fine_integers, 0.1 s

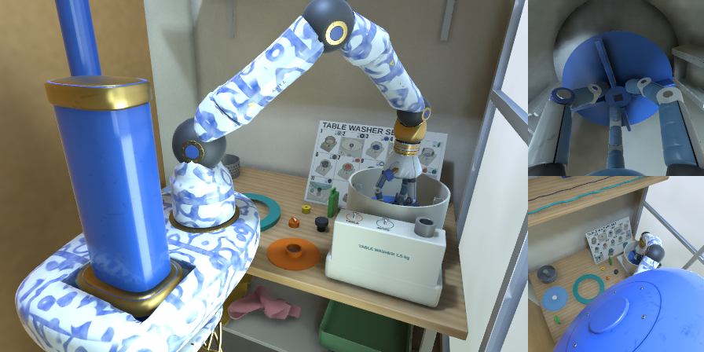R 374 -387 143, 1 2 -100, 72 70 2, 30, tips 0 -20 146, 21 11 146, -23 12 146. Base. Camera -499 -418 569, 83 40 -39, 43 -90 0
37415,-38693,14349,-12236,-28933,-307,3009,0,-1970,14573,2089,1105,14645,-2274,1221,14624,0,0,0

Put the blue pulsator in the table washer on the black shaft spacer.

37387,-38591,11553,-12241,-28968,-275,1564,0,-491,13879,-111,105,13545,-74,221,13524,2,16,3
